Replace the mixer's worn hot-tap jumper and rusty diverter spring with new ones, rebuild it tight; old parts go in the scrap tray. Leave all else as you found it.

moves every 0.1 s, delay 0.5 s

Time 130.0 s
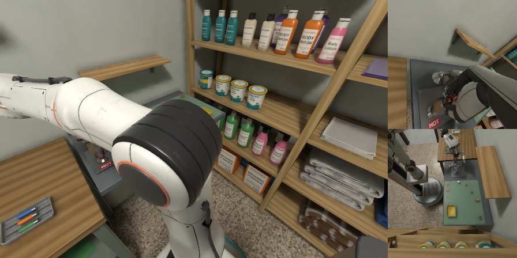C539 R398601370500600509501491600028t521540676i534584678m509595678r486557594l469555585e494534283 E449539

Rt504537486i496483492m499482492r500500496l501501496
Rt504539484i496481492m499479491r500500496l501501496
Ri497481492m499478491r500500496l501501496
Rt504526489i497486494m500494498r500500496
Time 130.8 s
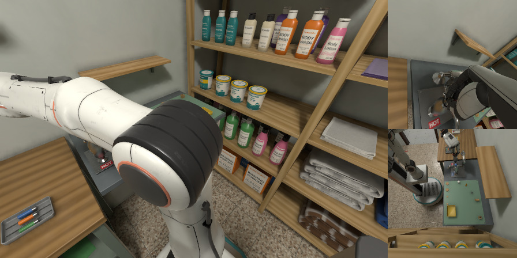C539 R398600369500600509501491600000t520556672i532576676m508575670r486557589l470557580e494534283 E449539

Rl500501497
Rr499502498
hold
hold
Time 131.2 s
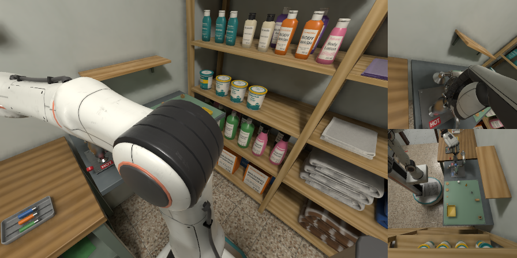C539 R398600369499600509501491600000t521558672i533575677m508574671r486558584l470558576e494534283 E449539

Ri497478490r500502499
hold
Rt505527489i497481491m500497499
Rt504523491i496486494m500499500l500500501
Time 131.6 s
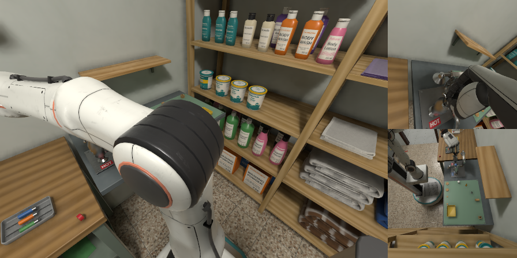C539 R398599369499600509501491600000t520558673i531575678m508573671r486559580l469559573e494534283 E449539

Rt503518493i496489495m500502501r500499501
Rt503514496i497492497m501504503r500499502l501499502
Rt503511497i497493497m501505503r500499503l501499502
hold
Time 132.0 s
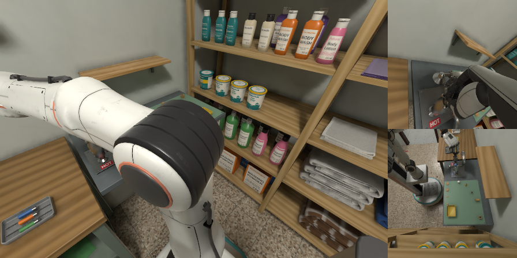C539 R398600369499600509501491600000t521558673i534572677m508573671r486561580l469559573e494534283 E449539

R502504505r500499502l501499502
R502502505t502513495i497491496
R502500505
R502498505t503517494i497487495m500502502
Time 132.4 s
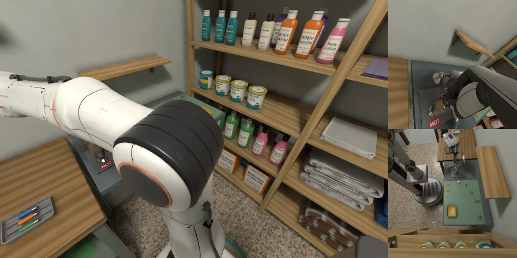C539 R398599369499600509501491600000t521557674i534573678m508573671r486560582l469558574e494534283 E449539

R502496504
R502495504t503519493m500500501
Rt502518494i497488496m500498500
R502499503t503514495i498492497m500499500
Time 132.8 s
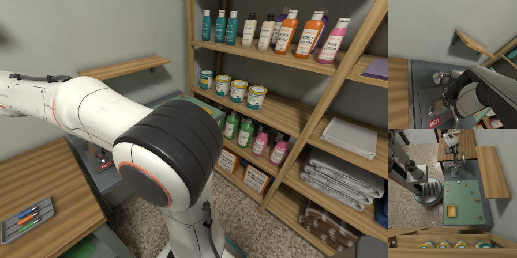C539 R398599369500600508501492600000t521557674i533574678m508573671r486559584l470557576e494534283 E449539

Rt503515495i497491496m500498500
Rt500495503i500503500m501504504r500498510l500498508
Rt500496503m501503504
Rt500497503i500501501m501501503
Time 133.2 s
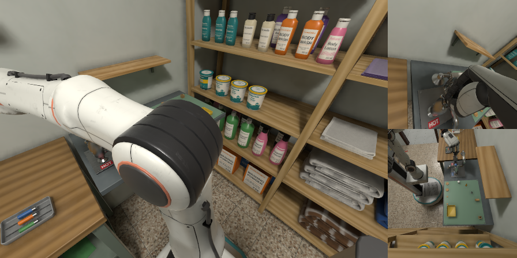C539 R398598369500600509501491600000t521561673i533571677m508575673r486559584l470557576e494534283 E449539

Rt501499502m500497501l501500502
R501500500t501498500i499498499m500499499
Rt503517493i497489495m499490495r500501497l501501498
Rt505533485i495482492m498483491r500500496l501500496
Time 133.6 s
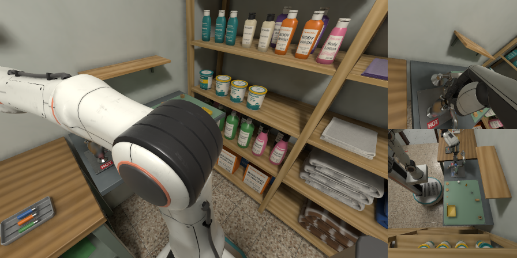C539 R398597370500600509501491600000t521560675i534574678m509577677r486557592l469555583e494534283 E449539

Rt506540479i494479490m498480489r500500496l501501496
Rt506538480i495479491r500500496l501501496
Rt506533483i499480492m499485492r500500496l501501496
Rt508537480i501477490m499482490r500500496
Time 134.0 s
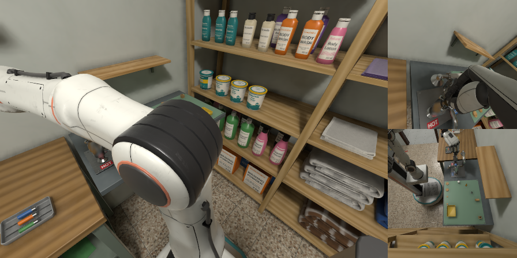C539 R398597370500600509501491600000t521561675i533573678m509575677r486557593l470555584e494534283 E449539

R500497501r500501496l500501497
R500490501t507537481r499501496l500501497
R500483502r499501496l500501497
R506481504500499500500i492483491m495483490r499501496l500501497
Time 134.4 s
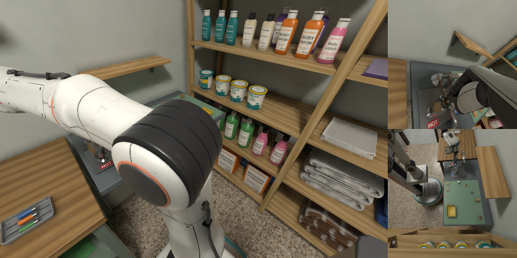C539 R398597369500600508501492600000t520564674i534571678m507573676r486557588l470557579e494534283 E449539

R516482507500497500500t503535483i492485492m495484491l500501498
R531485512499495500500t504537481i491484492m497482490r500502498
R544489516499493500500r500502499l500501499
R552492518499492500500i493482492m499481489r500502499
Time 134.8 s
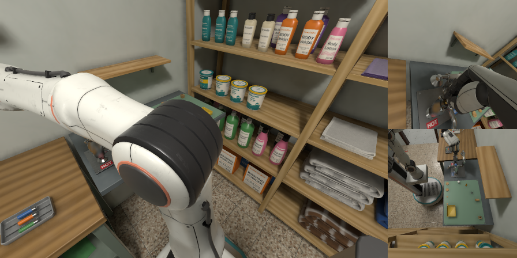C539 R398594370500600509501491600000t523564674i537570677m512573677r486558583l470558575e494534283 E449539

R555493517499491500500
R555495516499491500500t505524487i493485493m502486492r499501497l500501498
R556496514499492500500t500510495i494494498m497493497r500501497l500501497
R556497512499493499500t499503498i495496499m496497499r500501497l499501497
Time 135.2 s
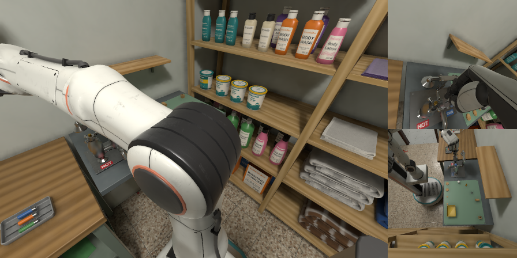C539 R410588374500600507493493600000t520570672i535570677m504572676r486560580l469559572e502534279 E449539

R556497511500493499500t500501498i497495498m497497499r500501497l499501498
R556498510500492499500t501496500i499498500m500501501r500501497l499501498
R557498509499492499500t500491502i500502501m500504502r500502500l501500501
R556499508499493499500t500491502i501502501m500505502r500500505l502498504
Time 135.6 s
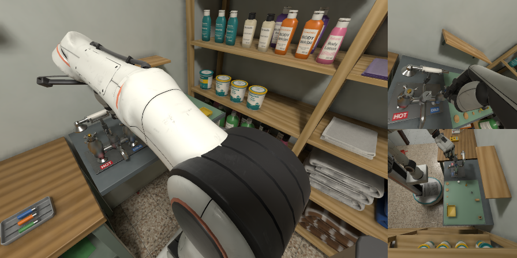C539 R433586381498600505480495598000t523570673i536573678m510572677r486561577l468561570e511535267 E449539

R557501507499493498500t500492501r500498507l503497507
R557502506499493498500i501502500r500497507l502497506
R556501505499493498500t500497500r500498505l501498505
R557502504499492498500t501508497i500498499m500496498r500499504
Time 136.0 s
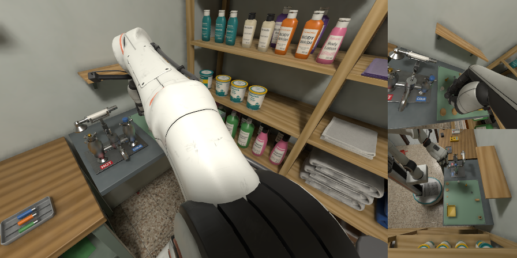C539 R458585385498600504468496595000t522567672i536573679m507571677r486562575l467562568e509537257 E449539

R556505503498492498500t503524490i498492496m499487493r500500502
R555508501498493499500t503517494i499497498m500491496r499501496l501501497
R549509500498494499500t502507498i500501500m501498499r499501496
R535510500498496498500t501498500i501506502m502502501r499501496
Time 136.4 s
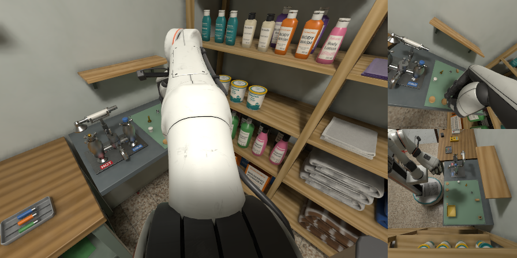C539 R482585387498600503458497591000t521559673i535571678m507576679r486559584l469558576e502537256 E449539

R519510500t501496501i502507502m501503501r500501497l500501498
R507506499499499498500r500501500l500500501
R501502499r500500502l500499502
Rm501500500r500499504l501499503
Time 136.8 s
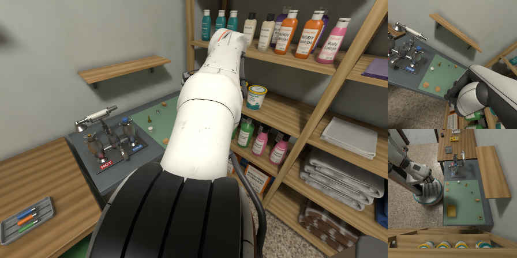C539 R505588388498600502448498585000t520562672i535568677m506572677r486560582l470558574e497535264 E449539

Rt503516494i499496498m500491496r500499504l501499503
Rt505531485i497489494m499484491r500499501l501500501
Rt505534483i497488493m499483490r500501496l500501497
Rt504523489i497492496m501489494r500501496l500501497
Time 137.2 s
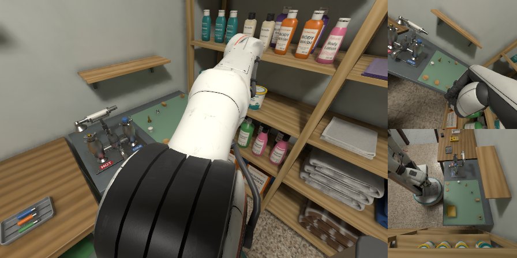C539 R511590388499600500446499584000t520559673i535571678m507575678r486560582l469558574e497535266 E449539

Rt501506497i498498499m503498499r500501496l500501497
Rt500491504i499504502m502506504r500501497l500501497
Rt498485507i500505502m502508505r500501497
Rt497478508i501507503m501511506r500501497l500501497
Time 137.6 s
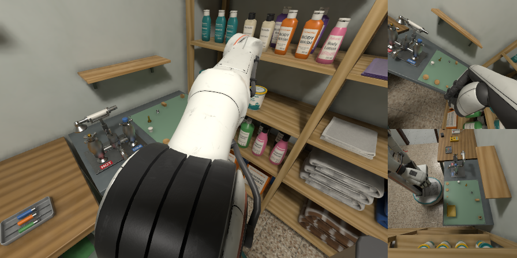C539 R511591388500600500446500584000t521573668i537567676m504566673r486559583l469558576e497535266 E449539

Rt496478507i502506502r500501500l500500501
Rm500510505r500499503l501499503
R499500500t495479507r500499505l501498505
Rm499510506r500498505l501498504
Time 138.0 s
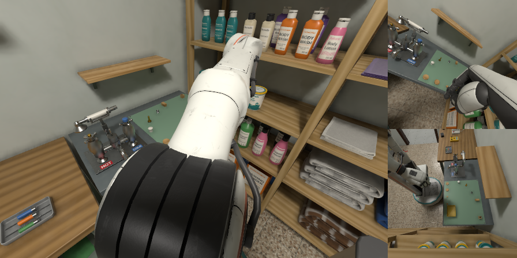C539 R511591388500600500446500584000t523579665i537570677m507564673r486561579l468559571e497535266 E449539

Rt495479507r500499504l501499503
Rt494469508i502508503m499511507r500497511l501498510
Rt494471508
Rt495471508r499499507 E508503
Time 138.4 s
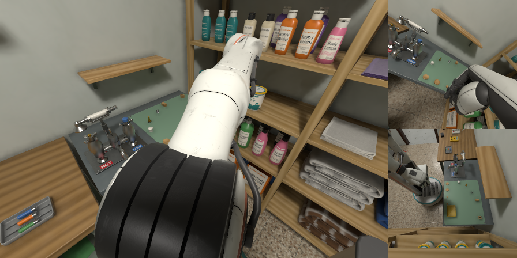C539 R511591388500600500446500584000t523577665i537570677m507564673r486560581l469558574e497535266 E449539

Rt495472508m499513507 E529510
Rt495472508 E560520
Rt495472508 E593531
Rt495470508i503508502m498512507r500500499l501500499 E621541
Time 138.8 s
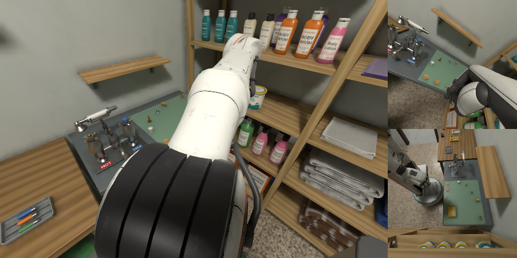C539 R510591388500600500446500584000t522574664i536569678m506563674r486557592l470556583e497535266 E449539

Rt495471508i503508502r500501496l501500497 E640548
Rr500500496l501500496 E649551
Ri501505501r500500496l501500496 E647550
Rt500496502i499499500m501501500r500501496l500501497 E633545
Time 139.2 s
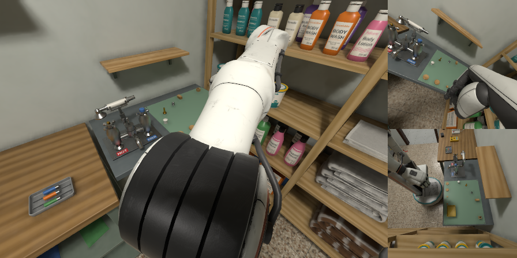C543 R543589383500600500465500594000t522572663i536568678m506562674r486557594l470556585e505533267 E461543

Rt501501502i498498500m501499499l500501497 E608536
Rt502502502i498497500m502499498 E576525
Rt502502502i498497500r500501499
Rt502502501i498498499m502499498
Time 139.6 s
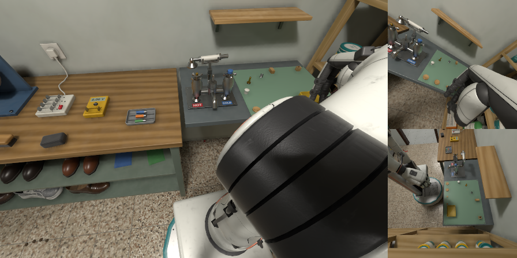C555 R624585332500600500526500597009t517544671i539576679m504574681r486557590l470556581e525530260 E496555

Rt502502501
Ri500504501
Rt501501501
Ri501505501
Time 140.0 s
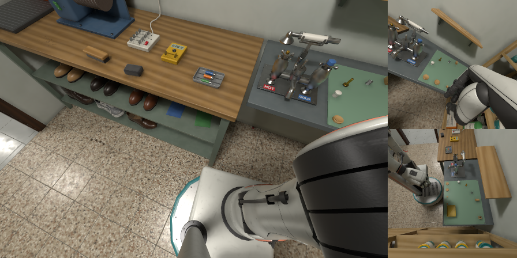C563 R652583279500600500561500579007t519545673i536573679m506573679r486558587l470557578e534527250 E519563

hold
Rt502513497i499499498m501494496 B502498497
Rt504529491i497492495m500486492r500500499 B509492484
Rt505539483i496485491m499482488r500501497l500501497 B518482466
Rt504529488i496486493m498488493r500501496l501501497 B525474452
R503501501t502520491i496491496m498492496r499501496l501501497 B527472449
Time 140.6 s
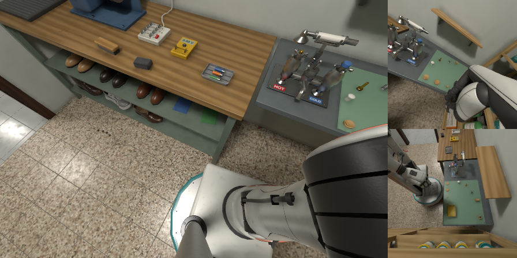C563 R653583276500600500562500578000t521547675i532566677m508572678r486558586l470557578e534527249 E520563

Rt501512495i496497499m498496498r499501496l500501497 B524476455
Rt501505498i500498499m498499500r499501496l500501497 B515485471
Rt501497500i500501500m501503501r500501496l500501497
Rt500490502i501505501m501506503r500501497l500501497
